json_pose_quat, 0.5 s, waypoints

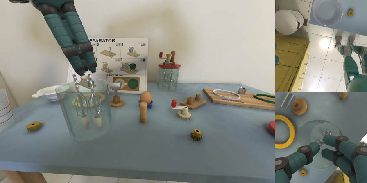R 416 79 170, 24 -15 -96, -86 -49 -14, 2, tips 0 -10 145, 12 11 147, -12 7 146. L 372 380 311, 0 0 -100, 0 -100 0, 126, tips 0 75 145, 12 -74 147, -12 -74 147. Base. Head -6 22. Camera 194 -10 197, 92 -10 -38, -11 -99 0
{"right": {"position": [0.416, 0.079, 0.170], "rotation": [0.005, 0.850, -0.506, 0.145], "gripper": 0.002, "thumb": [0.000, -0.010, 0.145], "index": [0.012, 0.011, 0.147], "middle": [-0.012, 0.007, 0.146]}, "left": {"position": [0.372, 0.380, 0.311], "rotation": [0.001, 1.000, 0.000, 0.000], "gripper": 0.126, "thumb": [0.000, 0.075, 0.145], "index": [0.012, -0.074, 0.147], "middle": [-0.012, -0.074, 0.147]}, "base": [0.000, 0.000, 0.000], "head": [-0.106, 0.388]}

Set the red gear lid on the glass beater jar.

{"right": {"position": [0.402, -0.002, 0.179], "rotation": [0.041, 0.674, -0.729, 0.116], "gripper": 0.079, "thumb": [0.000, -0.051, 0.145], "index": [0.012, 0.051, 0.147], "middle": [-0.012, 0.050, 0.146]}, "left": {"position": [0.372, 0.379, 0.311]}}
